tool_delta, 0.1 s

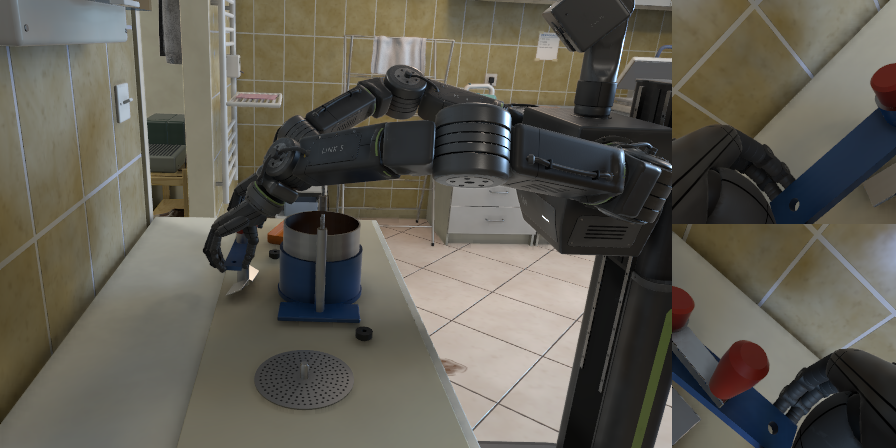R -159 366 1058, -1 100 0, -100 -1 -1, 26, tips 13 21 104, 18 59 105, 4 60 105, -11 54 103, -23 56 92. L -157 366 850, 0 100 0, 100 0 1, 26, tips 13 -21 104, 18 -59 106, 3 -59 105, -10 -54 102, -23 -55 91. Base. Camera 1275, 1 32 95, 100 -4 0

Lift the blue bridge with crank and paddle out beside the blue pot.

R501500508500500500485t501516496i500491498m500493498r500500500l500500500 L500501508500500500485t502485496i499510498m500506498r500500500l500500500 B500500500
